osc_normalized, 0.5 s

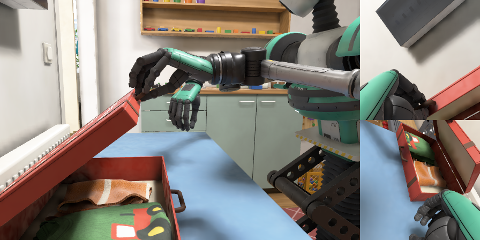R 442 -121 141, -1 0 -100, 64 77 -1, 23, tips 15 28 124, 21 65 125, 4 65 125, -13 66 121, -28 68 109. L 587 183 266, 75 0 -67, -67 -1 -75, 0, tips 15 -39 124, 21 -51 125, 4 -50 125, -12 -72 121, -28 -49 110. Base. Camera 590 729 304, -14 -98 -17, -99 14 1

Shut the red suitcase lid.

[0.000, 0.000, 0.000, 0.000, 0.000, 0.000, 0.53, 0.000, 0.000, 0.000, 0.000, 0.000, 0.000, 0.000, 0.000, 0.000, 0.000, 0.000, 0.000, 0.000, 0.000, 0.000, -0.017, -0.001, -0.024, -0.005, -0.005, 0.000, 1.00, 0.008, -0.002, -0.002, 0.002, 0.009, -0.007, 0.000, 0.000, 0.000, 0.000, 0.000, 0.000, 0.000, 0.000, 0.000, 0.000, 0.000, 0.000]
